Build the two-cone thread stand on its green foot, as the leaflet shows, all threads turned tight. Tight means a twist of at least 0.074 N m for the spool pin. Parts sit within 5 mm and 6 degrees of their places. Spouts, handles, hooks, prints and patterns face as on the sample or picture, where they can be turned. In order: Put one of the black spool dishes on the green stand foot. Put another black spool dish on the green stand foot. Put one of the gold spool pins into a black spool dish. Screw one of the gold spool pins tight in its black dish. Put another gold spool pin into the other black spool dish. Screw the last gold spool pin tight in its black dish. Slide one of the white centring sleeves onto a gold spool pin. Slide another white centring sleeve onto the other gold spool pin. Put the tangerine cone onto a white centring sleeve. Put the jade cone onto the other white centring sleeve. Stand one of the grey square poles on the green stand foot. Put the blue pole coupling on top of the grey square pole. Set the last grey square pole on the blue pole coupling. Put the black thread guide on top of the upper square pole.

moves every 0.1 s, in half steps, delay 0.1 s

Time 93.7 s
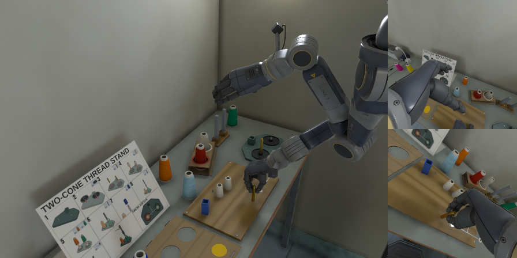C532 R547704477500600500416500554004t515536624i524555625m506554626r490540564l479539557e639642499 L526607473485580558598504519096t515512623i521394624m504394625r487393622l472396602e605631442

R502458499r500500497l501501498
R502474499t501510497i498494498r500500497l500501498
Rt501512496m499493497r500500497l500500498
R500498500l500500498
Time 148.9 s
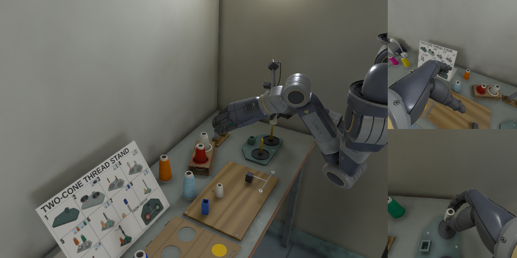C532 R584685572471586541576495565019t515529624i523563625m506563625r490543556l478542551e643667497 L526632473485580558598504519096t515512623i521394624m504394625r487393622l472396602e605656442

hold
R499506498
R499512498499500498500
R499518498
R501522497t500514496
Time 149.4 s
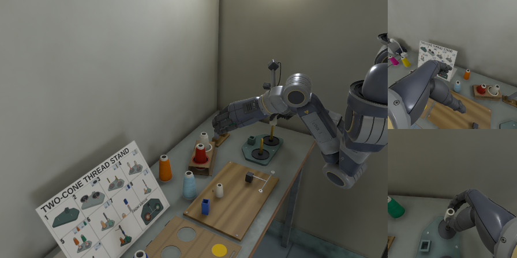C532 R584686572471587541576495565019t515529624i523563625m506563625r490543556l478542551e643667497 L526632473485580558598504519096t515512623i521394624m504394625r487393622l472396602e605656442

R501536497
R501550497
R501558497
R502558499
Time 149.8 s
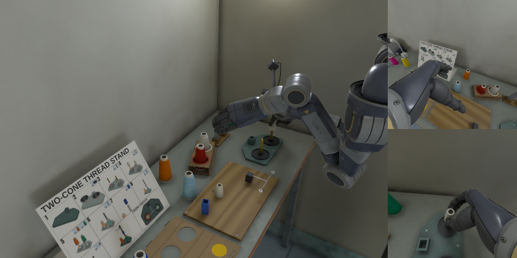C532 R583694572471587541576494565019t515529624i523563625m506563625r490543556l478542551e645667496 L526632473485580558598504519096t515512623i521394624m504394625r487393622l472396602e605656442

R502546499
R501532497
R501518497
R502508499i500495499m500491496
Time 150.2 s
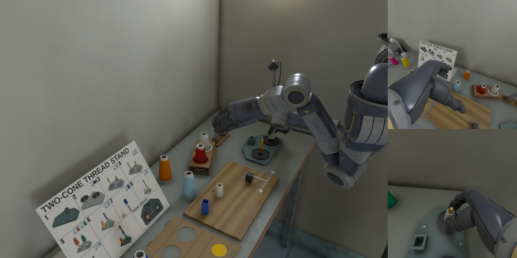C532 R583705572471587541576494565019t515529624i523563625m506563625r490543556l478542551e646667495 L526632473485580558598504519096t515512623i521394624m504394625r487393622l472396602e605656442

R502502499
hold
hold
R501498497t500507498i499497499m500495498
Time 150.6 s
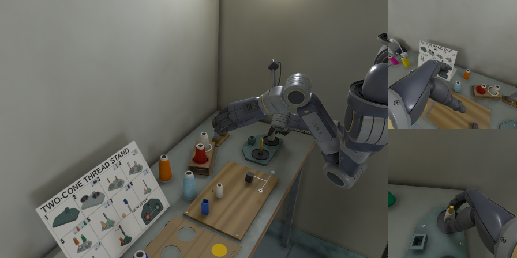C532 R583706572471587541576494565019t515529624i524563625m506563625r490543556l478542551e646667495 L526632473485580558598504519096t515512623i521394624m504394625r487393622l472396602e605656442

R501496497t499500500i499500500m500499500
Rt500499500i500502500m500501500
Rt500498500i500503500m500503500
Rt500497500i500504500m500504500
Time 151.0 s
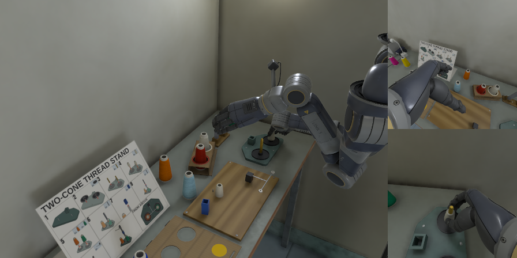C532 R583706572471587541576494565023t515527624i524565625m506565625r490543556l478542551e646667495 L526632473485580558598504519096t515512623i521394624m504394625r487393622l472396602e605656442

Rt500493500i500508500m500508500r500499502l500499501
Rt500486500i500514500m500514500r501497503l501497503
Rr500498506l501498505
Ri500507500r500499504 Li501500500m501500500r500516501l500505502
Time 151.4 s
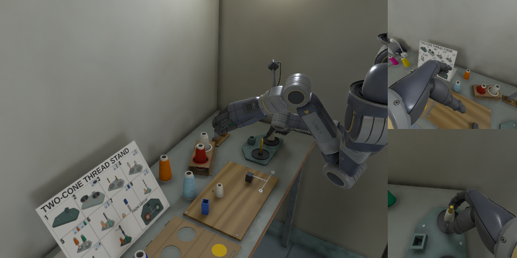C532 R583706572471587541576494565045t514517625i524577625m507577625r490540558l478540553e646667495 L526632473485580558598504519096t515512623i521394624m504394625r487393622l472396602e605656442

Rr500500503l500500502 Li502500500r500543492l502529507
Rt501500500r500500502l500500503 Li502500500m502500500r502561465l506557491
Rr500500502 Lr503546448l507557463
Rr500500502l500500503 Ll504530455
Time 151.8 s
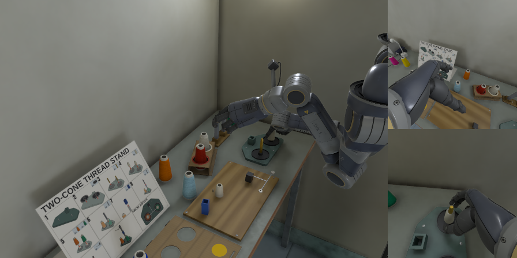C532 R583706572471587541576494565053t515512624i524581625m507581625r490540563l478539557e646667495 L526632473485580558598504519096t515512623i523395624m506394625r489451599l476444602e605656442

Rr500500502 Lr501503482l500506469
Rr500500502l501500501 Ll500500491
Lr500499496l501500496
Le484510488
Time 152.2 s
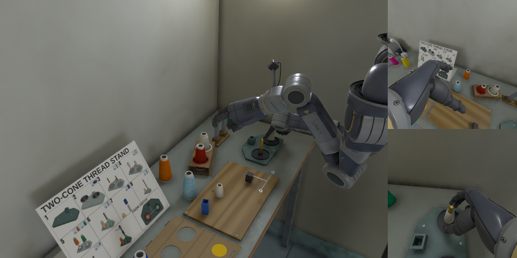C532 R583706572471587541576494565053t515513624i524581625m507581625r490540565l479539559e646667495 L526632473485580558598504519096t515512623i523394624m506394625r490460570l478462563e605656442

Lr500500498e466520473
Lr500500499l500500499e459522468
Le460518470
Le461516472
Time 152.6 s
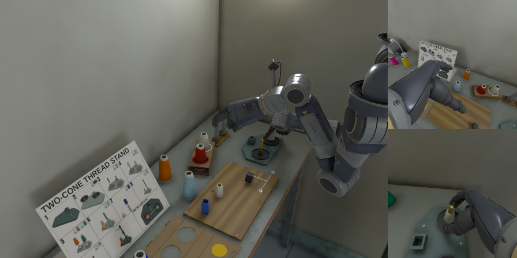C532 R583706572471587541576494565053t515513624i524581625m507581625r490540566l479539559e646667495 L526632473485580558598504519096t515512623i523394624m506394625r490460566l479461560e599659438

Le463514473
Le464510474
Le468508477
Le477506483
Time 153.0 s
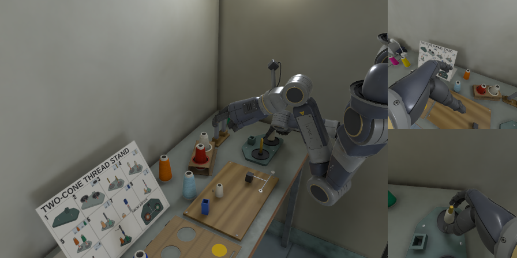C532 R583706572471587541576494565053t515513624i524581625m507581625r490540566l479539559e646667495 L526632473485580558598504519096t515512623i523394624m506394625r490460566l479461560e591662432

hold
hold
hold
R502482499 L501522502500496500500t500495501i500509501m500506500
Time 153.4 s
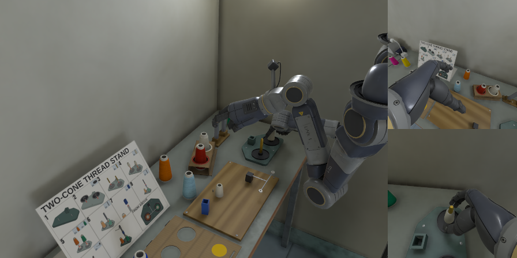C532 R583706572471587541576494565053t515513624i524581625m507581625r490540566l479539559e646667495 L526632473485580558598504519096t515512623i523394624m506394625r490460566l479461560e588663430

R502464499 L496550505499494498500t500488501i500515501m500512500
R502448499 L492572507497490499500t500488501i500513500m500512500
R500438500500498500500 L493584508499488498500t500487500i501511500m500512500
R501432502503490501500 L494592510498488497500t500488500i501511500m500512500
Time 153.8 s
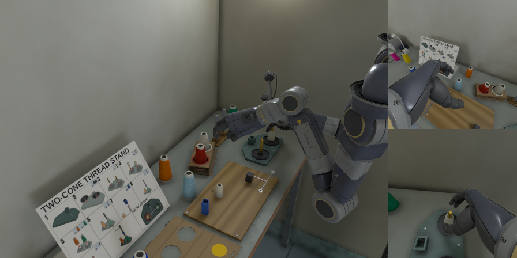C532 R583697572471587541576495565053t515513624i524581625m507581625r490540566l479539559e646667495 L525644475483581556597504524077t515500624i523410625m506406625r490460566l479461560e591666419

R502430508505480504500 L494594510498490497500t500489500i500505500m500512500
R503432512504470507500 L493594511497490499500t500495500i500504500m500505500
R505434516502466508500 L493592508497488499500t500501500i500501500m501500500
R505436516502464508500 L494592510499488498500t500492499i500506499m500504499r500500499l500500499
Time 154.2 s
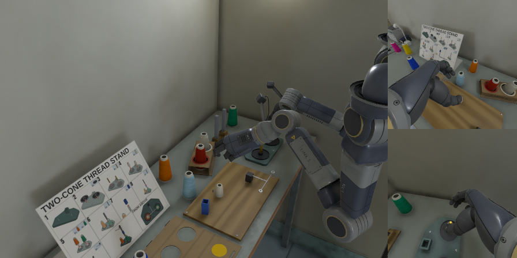C532 R583683574461585537563495577053t515513624i524581625m507581625r490540566l479539559e647667494 L523665477480582553595502532056t515489624i524418625m506418625r490460566l479461560e594667404

R503436517503462510500 L493592511499488498500t500497500i500501500m500502500r499500500l501500500
R503436517503462510500 L492592509498488497500t500490499i499505500m500506499r500500499l500500499
R503436517503462510500 L493590508498490497500t500502500i500498500m500499500r500500501l500500501
R503438517502462508500 L493584508499490498500i500498500
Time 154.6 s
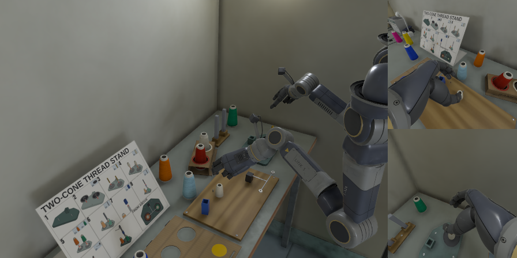C532 R583669577447581525540498592053t515513624i524581625m507581625r490540566l479539559e649667492 L521685480477583550591501541045t515482624i523422625m506422625r490460566l479461559e595667399

R503440517502464508500 L494574506499490498500
R503440517501464509500 L496556505499494498500
R503440517499462510500 L499538503499496498500l500500499
R500440516499462510500 L500518500
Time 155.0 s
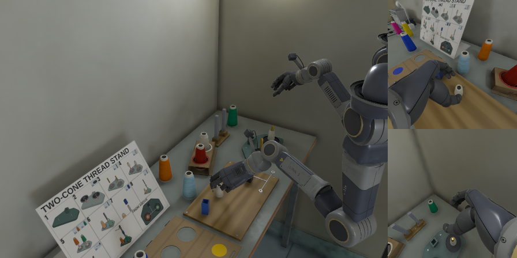C532 R583655581437577509513499599053t515513624i524581625m507581625r490540566l479539559e644667496 L519700481475584548589500546052t515487624i524420625m506419625r490460567l479461560e595667400

R500442516499462510500
R500446516498464508500
R501454513500470507500
R501468509499478505500
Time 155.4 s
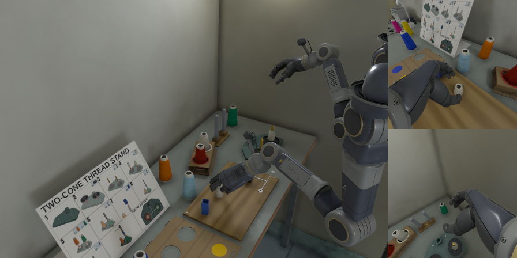C532 R583643584432573490486500599053t515513624i524581625m507581625r490540566l479539559e637664510 L519702481475584548589500546052t515487624i524420625m506419625r490460567l478461559e594667401

R500480504498484504500
R500490500499492503500
hold
hold
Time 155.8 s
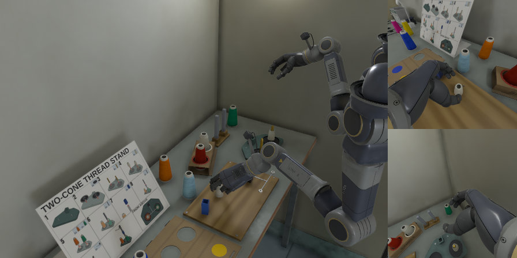C532 R583640585432571483476500597053t515513624i524581625m507581625r490540566l479539559e634662517 L519702481475584548589500546052t515487624i524420625m506419625r490460567l478461559e594667401

hold
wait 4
L498508504t500495500i500505500m500504500
L494520510
L494528513t500495500i500505500m500504500
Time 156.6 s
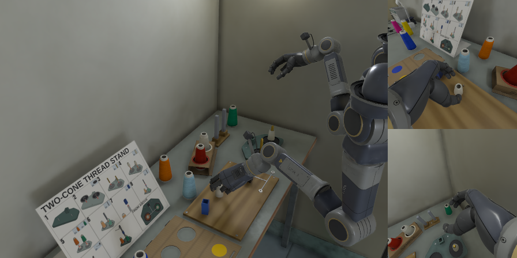C532 R583640585431571483476500597053t515513624i524581625m507581625r490540566l479539559e634662517 L519702482475584548589500546050t515486624i524421625m506420625r490460567l478461559e594667401

L496534509t500496500i500505500m500504500
L499528505t500497500i500505500m500504500
L501518502t500497500i500505500m500504500
L501508497t500497500i500504500m500504500
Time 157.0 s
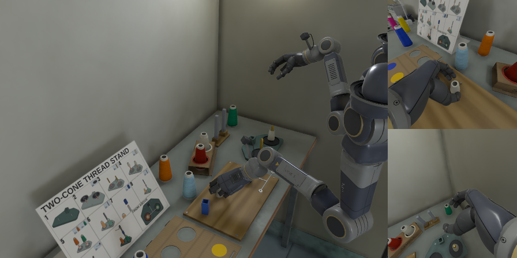C532 R583640585431571483476500597053t515513624i524581625m507581625r490540566l479539559e634662517 L518709484475584548589500546038t515480624i524428625m506426625r490460567l478461559e594667404

L501502497t500497500i500504500m500504500
L501500497t500497500i500504500m500504500
Lt500496500i500504500m500504500
Li500505500m500504500
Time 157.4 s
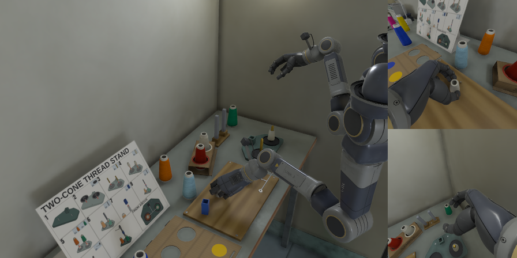C532 R583640585431571483476500597053t515513624i524581625m507581625r490540566l479539559e634662517 L518710484475584548589500546030t515477624i524433625m506431625r490460567l478461559e594667404

Lt499496500i500505500m500504500
Lt499496500i500505500m500504500
Lt500501500i500500499m500504500
Li500499500m500504500
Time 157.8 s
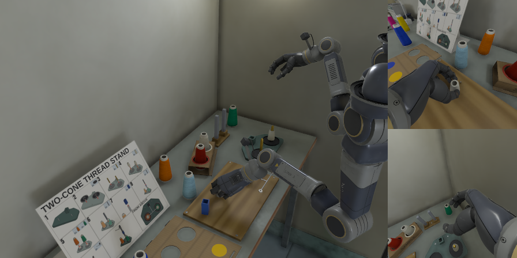C532 R583640585431571483476500597053t515513624i524581625m507581625r490540566l479539559e634662517 L518710484475584548589500546022t515474624i524438626m506436625r490460567l478461559e594667404

L501498497t501494499i499503500m500501500r500500499
L502488499t501487497i499506499m500502499r500500497l501499498
L502476499t500489498m500501499
L502470499m500503498r500500497l501499497
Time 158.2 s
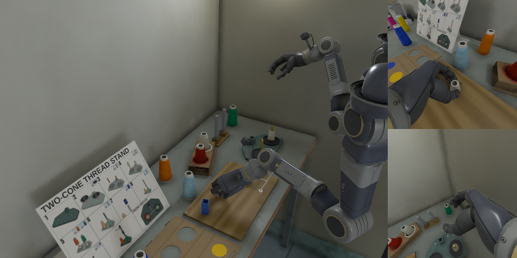C532 R583640585431571483476500597053t515513624i524581625m507581625r490540566l479539559e634662517 L518709484475584548589500546020t515472624i524438626m506437625r490460565l479461558e594667404

L501472497t501490498i499506498m500504498r500500497
L501482497r500500497l500500498
Lr500500497l500500498
Lt501489497r500500497l500500498
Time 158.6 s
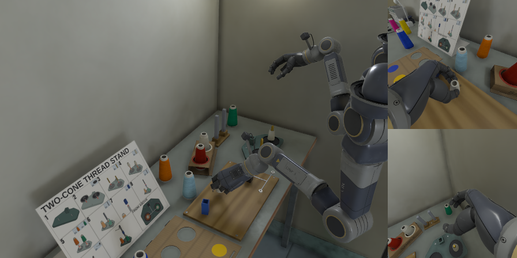C532 R583640585431571483476500597053t515513624i524581625m507581625r490540566l479539559e634662517 L518704484475584548589500546020t515472624i524439625m507437625r490460562l479460556e594667404

Li499506498l500499498
L502496499r500499497l500499498
L508478509500506500500i499507498m499505498l500499498
L517460522501514502500t502488497l500499498
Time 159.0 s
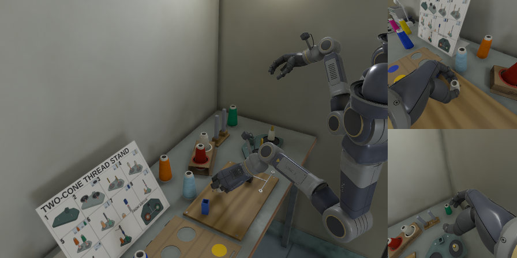C532 R583640585431571483476500597053t515513624i524581625m507581625r490540566l479539559e634662517 L518703484475584548589500546019t515472624i524438625m506437625r490459558l478459552e594667404

L531454538501524502500r500499499
L541456550498532501500m500505498
L545460557499536503500r499499499
L545466557501536502500t501487497r499499499
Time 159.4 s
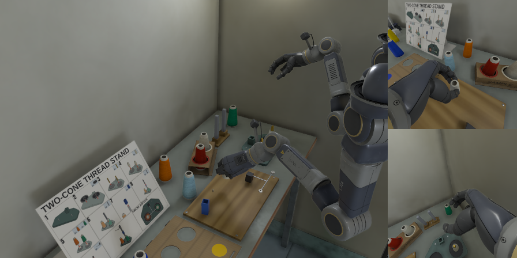C532 R583640585431571483476500597053t515513624i524581625m507581625r490540566l479539559e634662517 L525694494484584551596501528019t515472624i524438625m506437625r490458557l478458551e594667405

L545472557501536502500i499508498r500498499
L545472557501536502500
L544476556501534502500r500499500
L543476558503534501500
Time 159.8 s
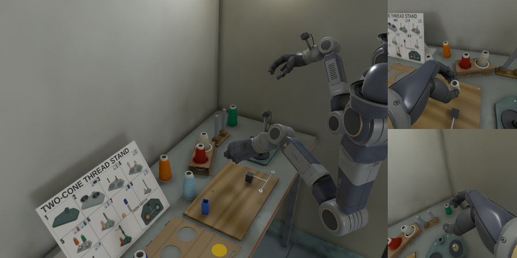C532 R583640585431571483476500597053t515513624i524581625m507581625r490540566l479539559e634662517 L536688507498584554600502501019t515472624i524439626m506437625r490457556l478458551e593667408

L545480557502536499500
L544480556501536502500e501496534
L542482557501534502500
L545484557501534502500
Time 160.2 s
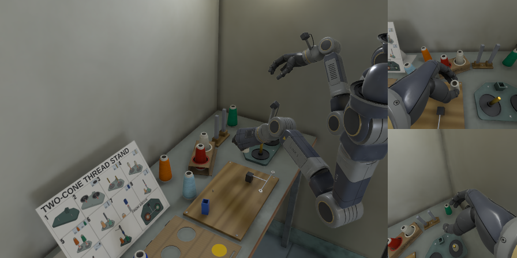C532 R583640585431571483476500597053t515513624i524581625m507581625r490540566l479539559e634662517 L546684520511584553597503474019t514472624i524439626m506437625r490457556l478458551e592667414

L543486558503536501500
L542490557503536501500
R501498497 L545490557503534501500
L544494556501534502500
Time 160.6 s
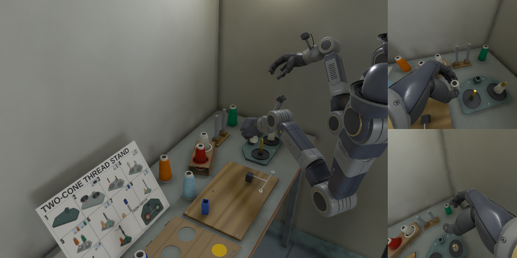C532 R583640585431571483476500597053t515513624i524581625m507581625r490540566l479539559e634662517 L556681534525583549586504450019t514472624i524439626m506437625r490457556l478458551e591665423

L540502553501532502500
L536508546502528499500t502486496i498508497
L525514532502520499500
L514518517502512499500
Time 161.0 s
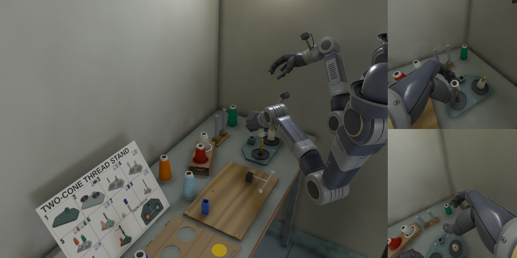C532 R583640585431571483476500597053t515513624i524581625m507581625r490540566l479539559e634662517 L565682545535583543573505432019t515472624i524439626m506437625r490457556l478458551e589662431

L507514505
L502502499501502502500
L501498497
L501498497
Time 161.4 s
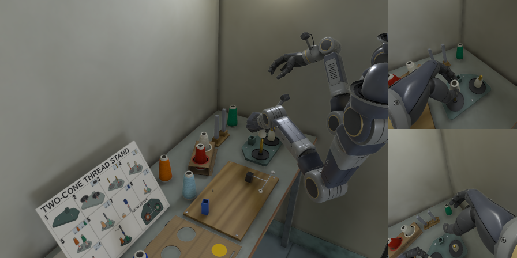C532 R583640585431571483476500597053t515513624i524581625m507581625r490540566l479539559e634662517 L566685546536583542570505429019t515472624i523439625m506437625r490457556l478458551e588662432

L501500497
L500506496496500498500
L500512496495500496500
L498516497495500496500
L500522496
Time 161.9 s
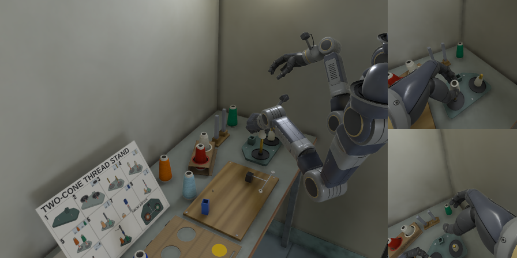C532 R583640585431571483476500597053t515513624i524581625m507581625r490540566l479539559e634662517 L566686546538584540570503429019t515472624i523439625m506437625r490457556l478458551e588662433

L501534497
L501550497
L501560497
L501560497
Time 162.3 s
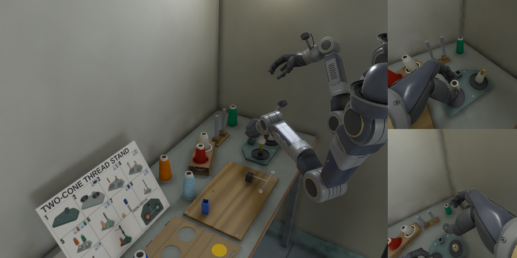C532 R583640585431571483476500597053t515513624i524581625m507581625r490540566l479539559e634662517 L566694546539584539570501428019t515472624i523439625m506437625r490457556l478458551e588662432

L501546497500498500500
L500530496
L501518497
L501510497
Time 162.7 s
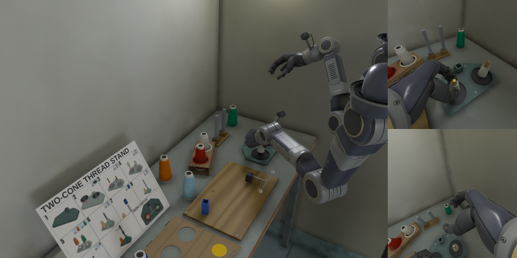C532 R583640585431571483476500597053t515513624i524581625m507581625r490540566l479539559e634662517 L566705546538584539570501429019t515472624i523439625m506437625r490457556l478458551e588662432

hold
hold
L501498497t501493499i500504499m500503499
Lt499500500i500501500m500501500
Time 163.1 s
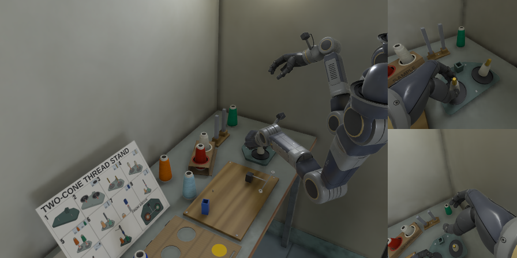C532 R583640585431571483476500597053t515513624i524581625m507581625r490540566l479539559e634662517 L566706546538584539570501429019t515472624i523438626m506437625r490457556l478458551e588662432

Lt500501500i500499500m500498500
L501498497t500502500i499497500m500497500
Lt500503500i500496500m500496500
Lt500508500i500490500m500492500r500501502l500501501
Lt500514500i500484500m500486501r500502505l501503503
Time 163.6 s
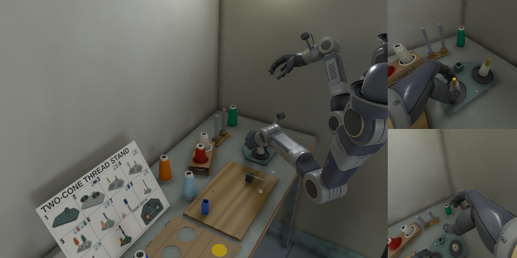C532 R583640585431571483476500597053t515513624i524581625m507581625r490540566l479539559e634662517 L566706546538584539570501429025t515475624i523435626m506434625r490457556l478458551e588662432

Lt500511500r500501504l500501504
Lm500493500r500503504l500501503
Lr500502504l500499504
Lm500499500
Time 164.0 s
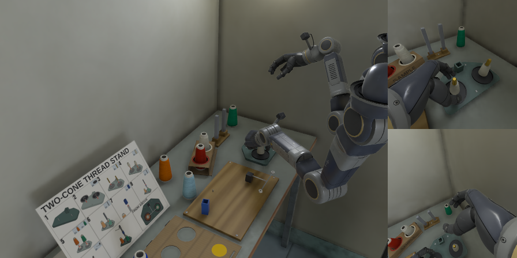C532 R583640585431571483476500597053t515513624i524581625m507581625r490540566l479539559e634662517 L566706546538584539570501429052t515487624i523420626m506420626r490459561l478460555e588662432

L501496497t500502500i500497500m500497500r500500502
L501482497t500505500i500495500m500494500r500500502l500500501
L501466497
L501450497l500501501
